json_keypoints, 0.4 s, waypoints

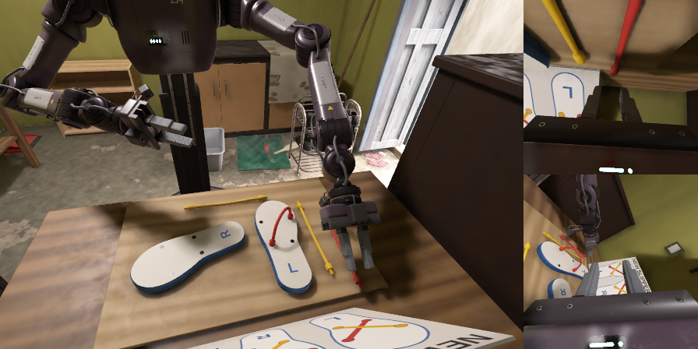R 522 -2 236, 59 81 -4, 35 -21 91, 36. L 803 299 59, 82 -10 -56, 10 99 -3, 28. Camera 1031 9 511, -75 25 -61, 29 96 3
{"right": {"points": [451.8, -98.5, 241.5, 512.8, 4.0, 210.8, 532.2, -7.4, 261.5]}, "left": {"points": [705.0, 310.7, 126.9, 805.7, 322.5, 58.4, 800.9, 275.0, 59.8]}}

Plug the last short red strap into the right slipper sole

{"right": {"points": [450.9, -99.6, 239.4, 512.7, 3.1, 211.3, 530.0, -8.2, 262.8]}, "left": {"points": [704.2, 309.3, 121.5, 805.6, 323.0, 54.4, 800.7, 275.4, 54.3]}}
